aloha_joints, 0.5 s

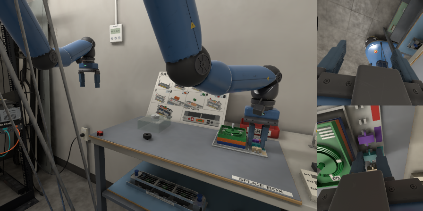R joints 41 17 75 0 -92 -34, 428 -522 33, 0 0 -100, -12 -99 0, 26. L joints 11 26 88 0 -114 -11, 569 307 178, 0 0 -100, 0 -100 0, 94. Torso joints 801. Base. Camera -188 -376 261, 93 32 -20, 33 -94 3
[0.186, 0.453, 1.539, 0.000, -1.992, -0.186, 1.00, 0.723, 0.301, 1.314, 0.001, -1.610, -0.601, 0.27, 0.801, 0.000, 0.000, 0.000]

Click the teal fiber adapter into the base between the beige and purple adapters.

[0.186, 0.453, 1.539, 0.000, -1.991, -0.186, 1.00, 0.722, 0.302, 1.314, -0.001, -1.614, -0.599, 0.43, 0.801, 0.000, 0.000, 0.000]
